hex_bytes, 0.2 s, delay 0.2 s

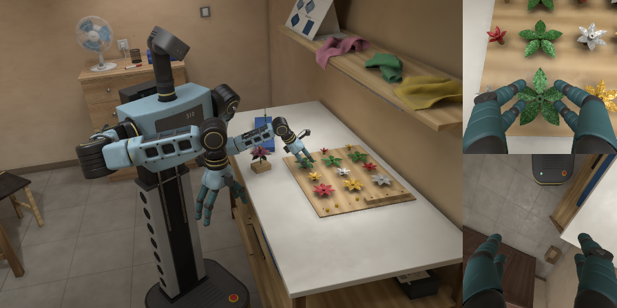R -78 629 845, 0 100 0, 76 0 65, 112, tips 19 -66 131, 19 66 131, -19 66 131, -19 -66 131. L 266 903 1529, 52 85 10, 19 0 -98, 41, tips 19 29 131, 19 -28 131, -19 -30 131, -19 30 131. Base. Camera 956, -4 48 87, 100 8 0

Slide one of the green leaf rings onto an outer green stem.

8008008008008008000008008008008008008008008008008008008008058007F8800800800A32800800800800800800800800800800800800800800800
